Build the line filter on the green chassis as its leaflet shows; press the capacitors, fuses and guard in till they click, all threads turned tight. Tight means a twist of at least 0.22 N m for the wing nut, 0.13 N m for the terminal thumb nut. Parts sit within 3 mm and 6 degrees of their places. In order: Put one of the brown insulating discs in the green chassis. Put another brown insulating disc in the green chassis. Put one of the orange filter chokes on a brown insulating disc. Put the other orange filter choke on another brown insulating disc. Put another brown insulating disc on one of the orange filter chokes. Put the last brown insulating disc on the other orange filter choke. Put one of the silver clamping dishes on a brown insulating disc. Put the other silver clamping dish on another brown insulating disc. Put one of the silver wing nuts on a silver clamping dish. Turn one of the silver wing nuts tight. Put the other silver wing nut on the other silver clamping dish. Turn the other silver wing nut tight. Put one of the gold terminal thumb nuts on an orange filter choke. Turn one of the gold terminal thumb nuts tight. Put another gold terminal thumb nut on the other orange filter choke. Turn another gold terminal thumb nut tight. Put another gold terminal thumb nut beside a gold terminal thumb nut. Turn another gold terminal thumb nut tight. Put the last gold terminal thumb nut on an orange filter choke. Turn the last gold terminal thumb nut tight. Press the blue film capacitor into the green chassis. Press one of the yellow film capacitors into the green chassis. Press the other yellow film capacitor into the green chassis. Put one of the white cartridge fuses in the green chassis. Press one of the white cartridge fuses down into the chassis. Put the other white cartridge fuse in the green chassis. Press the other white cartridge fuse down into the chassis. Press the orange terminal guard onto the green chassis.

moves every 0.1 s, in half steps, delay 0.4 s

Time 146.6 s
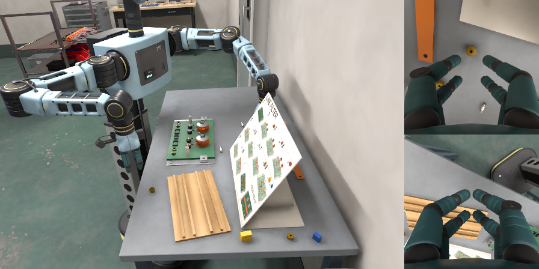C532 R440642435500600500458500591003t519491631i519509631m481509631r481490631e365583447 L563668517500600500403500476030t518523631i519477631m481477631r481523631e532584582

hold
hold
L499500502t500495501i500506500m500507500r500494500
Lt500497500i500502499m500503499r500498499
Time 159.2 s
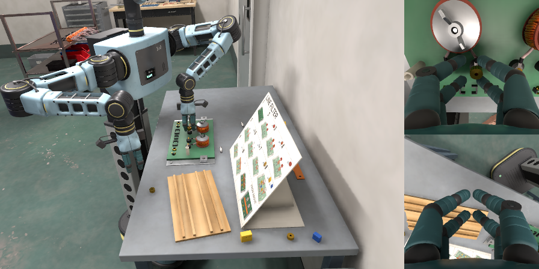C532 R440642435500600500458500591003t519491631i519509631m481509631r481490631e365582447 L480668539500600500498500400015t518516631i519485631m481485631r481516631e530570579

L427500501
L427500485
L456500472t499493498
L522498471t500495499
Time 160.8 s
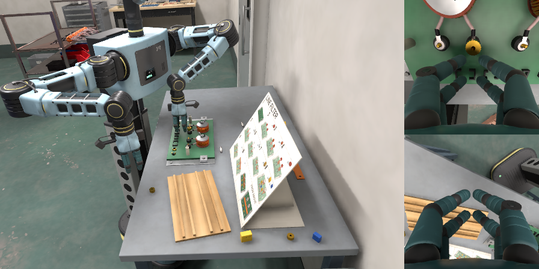C532 R440642435500600500458500591003t519491631i519509631m481509631r481490631e365583447 L470668536500600500498500400015t519516631i519485631m481485631r481516631e527573570

L428498520
L426498491
L456500476
L523500472t499496499e501494503
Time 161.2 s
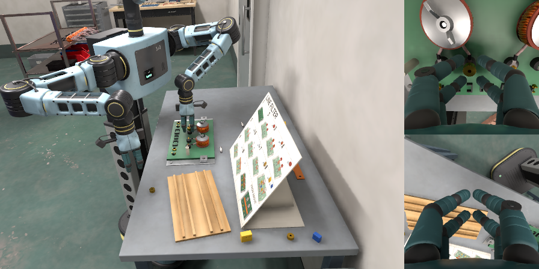C532 R441642435500600500458500591003t519491631i519509631m481509631r481490631e365583447 L480668538499600500498500400016t519516631i519484631m481485631r481516631e530572578

L571500486t500499499
L571500514
L543498530
L476500532
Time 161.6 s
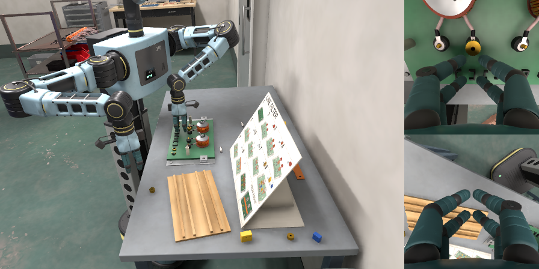C532 R440642435500600500458500591003t519491631i519509631m481509631r481490631e365583447 L470668536500600500498500400015t519516631i519485631m481485631r481516631e527574570

L428498520
L431498492
L461500475t499495499
L522500474
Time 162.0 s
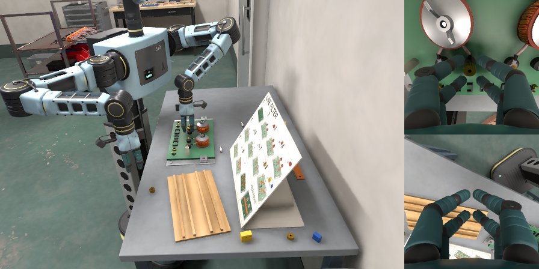C532 R441642435500600500458500591003t519491631i519509631m481509631r481490631e365583447 L480668538499600500498500400016t519515631i519484631m481485631r481516631e530571578

L561500487
L561500515
L536500530e514484539
L480500530e498494496
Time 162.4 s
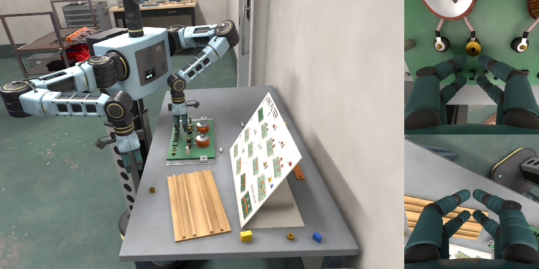C532 R440642435500600500458500591003t519491631i519509631m481509631r481490631e365583447 L471668536500600500498500400015t519516631i519485631m481485631r481516631e527574571

L439498517
L438498491
L463500476
L520500474
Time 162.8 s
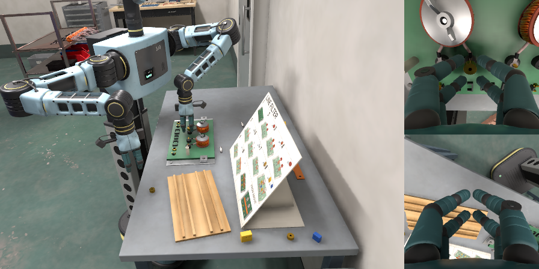C532 R441642435500600500458500591003t519491631i519509631m481509631r481490631e365583447 L479668538500600500498500400016t519515631i519484631m481485631r481516631e530572577

L558500488
L559500514
L536500530
L482500531
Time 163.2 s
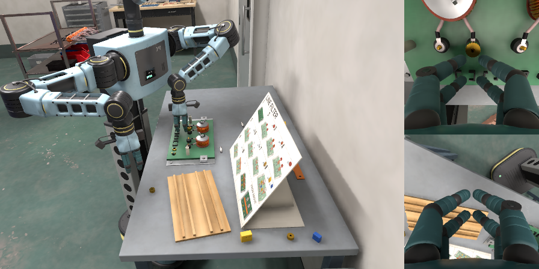C532 R440642435500600500458500591003t519491631i519509631m481509631r481490631e365583447 L471668536500600500498500400015t519516631i519485631m481485631r481516631e527574571

L440498518
L438498491
L463500476
L518500473t499496499e498494496
